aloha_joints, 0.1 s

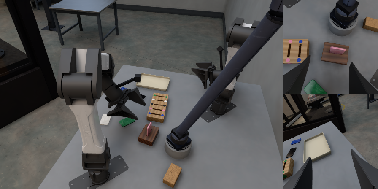R joints -65 -5 157 45 15 80, 277 -349 911, 85 48 -24, 46 -88 -12, 75. L joints 34 1 120 73 52 61, 151 76 922, -51 -41 -76, -56 83 -8, 75. Camera -323 372 1458, 65 -42 -63, -54 -84 0
[0.589, 0.020, 2.089, 1.282, 0.901, 1.065, 1.00, -1.131, -0.095, 2.740, 0.780, 0.253, 1.403, 1.00]

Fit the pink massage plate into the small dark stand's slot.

[0.589, -0.024, 2.026, 1.363, 0.968, 1.092, 1.00, -1.131, -0.095, 2.740, 0.780, 0.253, 1.403, 1.00]
